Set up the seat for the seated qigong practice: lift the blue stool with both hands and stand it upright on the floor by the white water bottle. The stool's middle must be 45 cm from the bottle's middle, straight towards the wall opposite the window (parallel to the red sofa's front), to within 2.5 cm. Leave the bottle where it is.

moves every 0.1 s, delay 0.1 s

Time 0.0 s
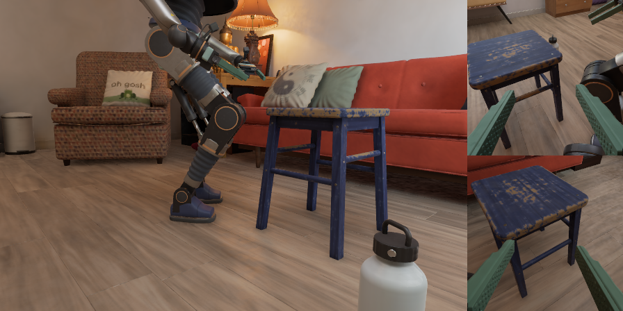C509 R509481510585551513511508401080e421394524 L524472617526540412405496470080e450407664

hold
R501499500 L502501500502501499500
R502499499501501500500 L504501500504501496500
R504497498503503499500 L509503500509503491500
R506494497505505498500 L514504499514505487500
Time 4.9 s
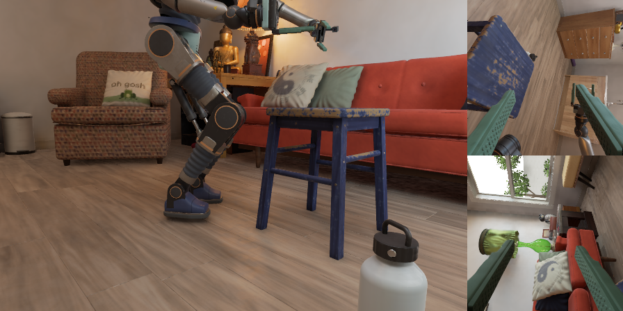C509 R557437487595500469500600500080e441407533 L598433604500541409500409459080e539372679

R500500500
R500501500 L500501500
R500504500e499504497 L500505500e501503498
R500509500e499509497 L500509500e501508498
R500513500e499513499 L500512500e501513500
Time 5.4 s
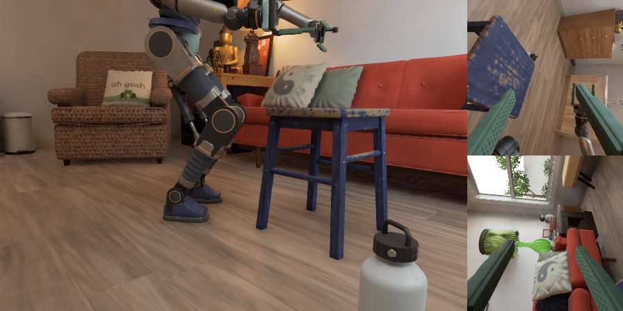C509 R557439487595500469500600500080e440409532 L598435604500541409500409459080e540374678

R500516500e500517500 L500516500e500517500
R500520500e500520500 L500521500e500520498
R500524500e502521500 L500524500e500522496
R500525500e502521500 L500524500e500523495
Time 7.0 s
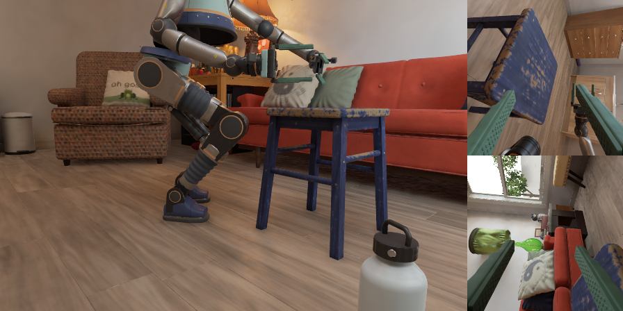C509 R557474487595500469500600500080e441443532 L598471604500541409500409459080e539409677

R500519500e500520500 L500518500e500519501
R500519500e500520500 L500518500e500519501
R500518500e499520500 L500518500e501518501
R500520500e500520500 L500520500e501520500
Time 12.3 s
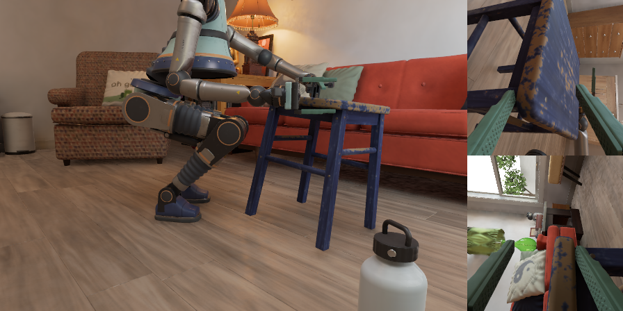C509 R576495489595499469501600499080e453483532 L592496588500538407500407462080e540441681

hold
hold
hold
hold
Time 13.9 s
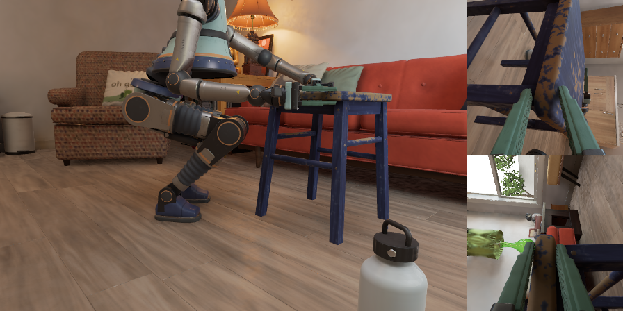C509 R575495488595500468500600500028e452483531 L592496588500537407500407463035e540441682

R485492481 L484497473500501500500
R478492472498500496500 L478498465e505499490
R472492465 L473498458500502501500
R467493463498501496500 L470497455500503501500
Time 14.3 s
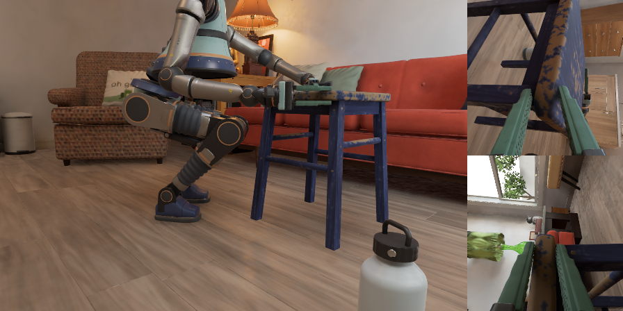C509 R566495475595500468500600500028e445479522 L584496575500537407499407463035e541442678

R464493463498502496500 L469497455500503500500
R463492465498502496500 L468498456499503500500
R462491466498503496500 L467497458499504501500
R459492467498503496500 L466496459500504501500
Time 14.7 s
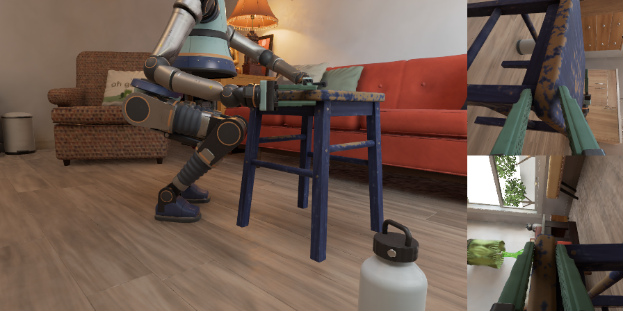C509 R550495459593499464501600500028e436473515 L572497558496537407498407463035e542444670

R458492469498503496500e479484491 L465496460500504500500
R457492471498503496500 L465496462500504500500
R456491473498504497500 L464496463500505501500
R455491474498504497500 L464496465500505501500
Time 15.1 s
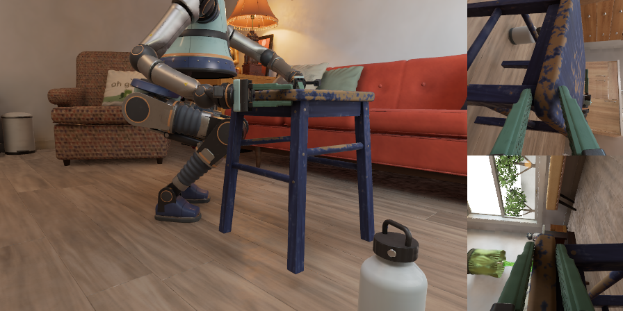C509 R531496445591499459501600500028e426465511 L559497543491537408496407463035e543445660

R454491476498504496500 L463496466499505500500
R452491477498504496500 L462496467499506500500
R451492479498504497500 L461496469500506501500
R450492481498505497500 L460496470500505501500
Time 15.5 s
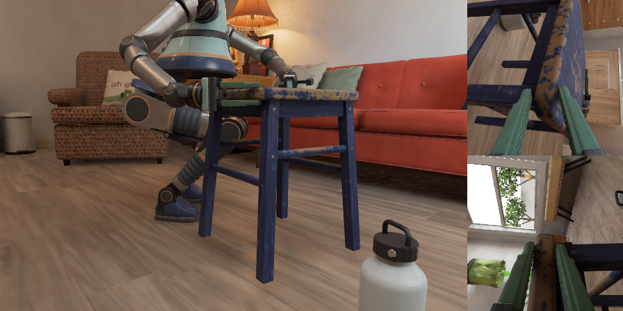C509 R510495434588499453501600500028e420459511 L544497530485537408493407464035e543446650

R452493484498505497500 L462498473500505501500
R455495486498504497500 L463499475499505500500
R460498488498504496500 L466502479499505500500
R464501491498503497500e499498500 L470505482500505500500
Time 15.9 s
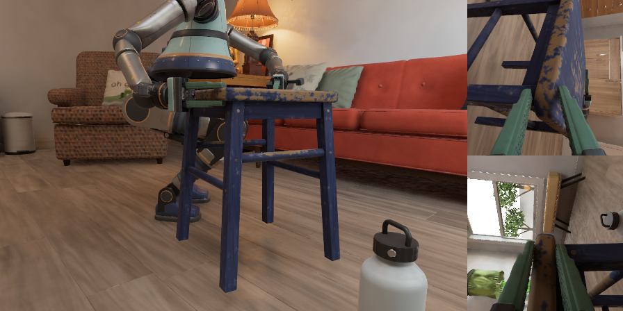C509 R491497427585499447501600499028e416455512 L531498520479537409490407464035e540447641

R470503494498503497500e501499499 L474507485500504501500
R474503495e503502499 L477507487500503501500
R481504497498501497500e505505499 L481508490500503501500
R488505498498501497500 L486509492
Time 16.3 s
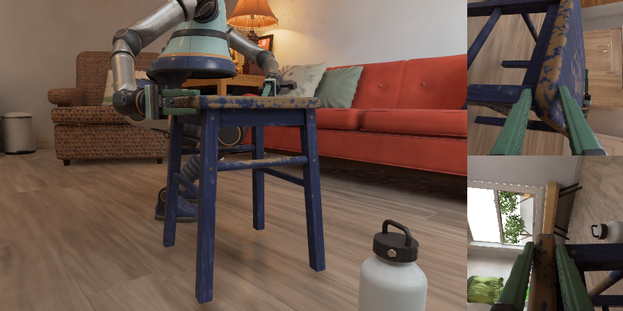C509 R479502424583499444501600499028e417456511 L523503516475537410489407465035e536451635

R495506500 L491511495
R498507500 L493511497
R499507500499500499500 L496508499
R499504498500501500500 L497504499500500500500
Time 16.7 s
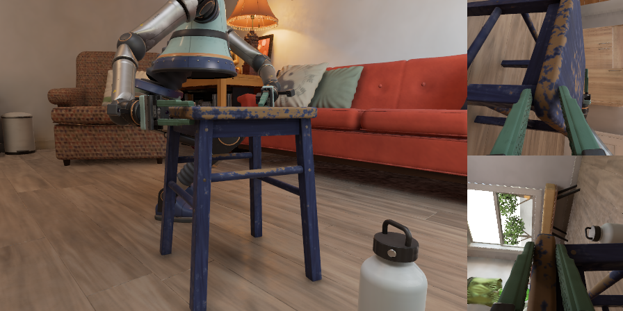C509 R478507424583499444501600499028e421459510 L522508515474536410489407465035e532456634

R498501499500501500500
L497502502501501500500
R497500500
hold
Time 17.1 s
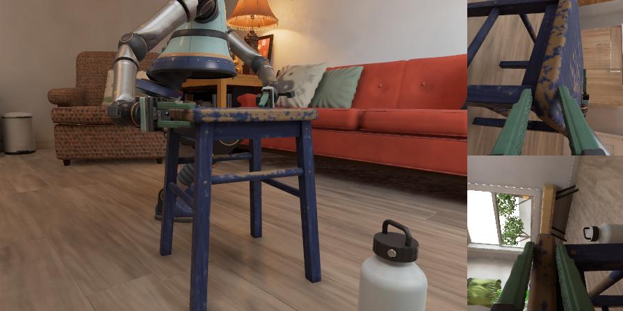C509 R478508424583499444501600500028e421459509 L522508515475535410489406466035e531457634

R497500500500501500539 L497502502502501500533
hold
hold
L500503501501500499500
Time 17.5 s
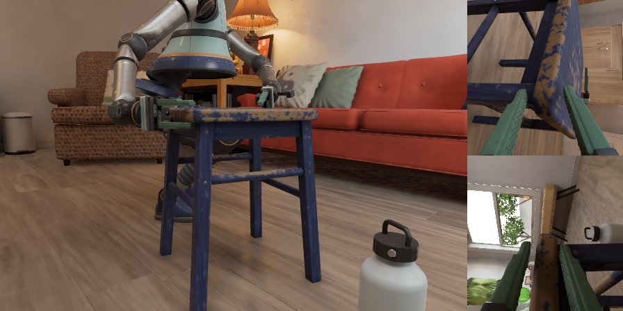C509 R478507424582499443501600500046e421459509 L522509515474536410489407466057e531456634

hold
hold
hold
hold
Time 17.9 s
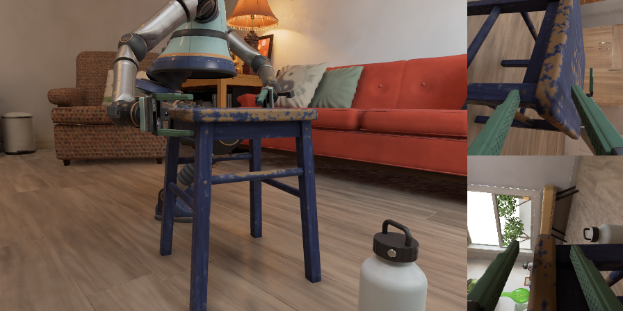C509 R477508424582499443501600500067e421459510 L522509515474536411489407465068e531456634

R498500500500500500513 L500499501500500500512
R492500502 L505497506
R484499504 L510494514
R474496505 L516488522
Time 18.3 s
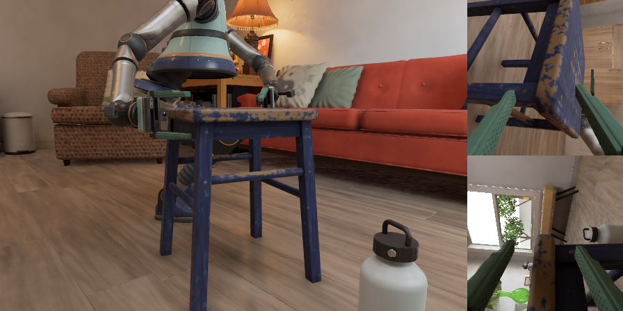C509 R474508424582499443501600500080e420458510 L524508518474537411489407465080e534455637

R467493506 L520484527
R464490507 L522480528
R466487507 L520478527
R468485506 L519476526
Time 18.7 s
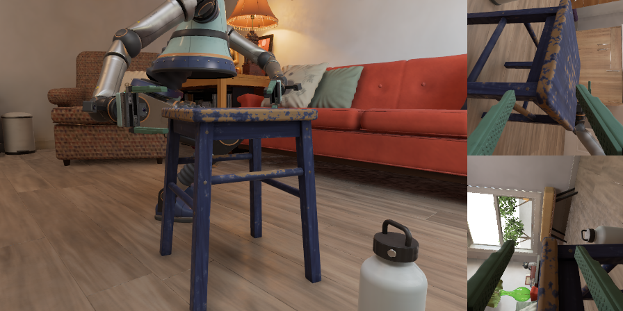C509 R459503427582499443501600500080e414454513 L533500530474537411489407465080e541448649

R471485506 L518476524
R477487505 L514480518
R485490503 L509486511
R493495501 L504493505
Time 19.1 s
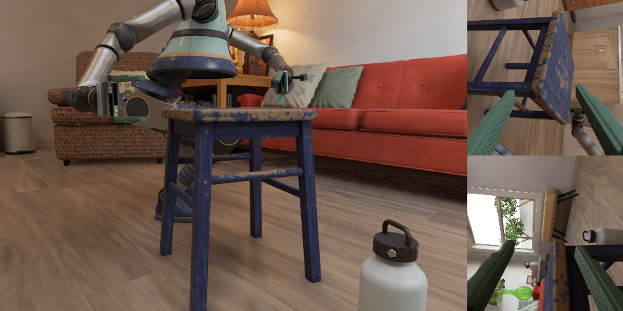C509 R449498429582499443501600500080e410449515 L539491538474537411489407465080e545441657

hold
hold
L500500500
hold
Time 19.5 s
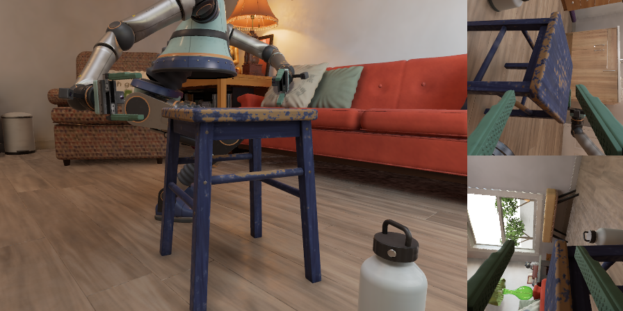C509 R448498429582499443501600500080e410449515 L539491539474537411489407465080e545441658

hold
hold
hold
hold
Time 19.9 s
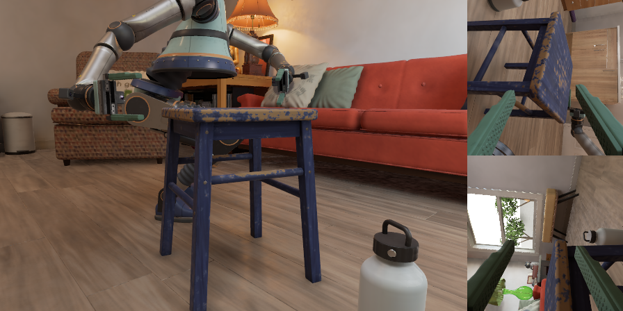C509 R448498429582499443501600500080e410449515 L539491539474537411489407465080e545441658

done
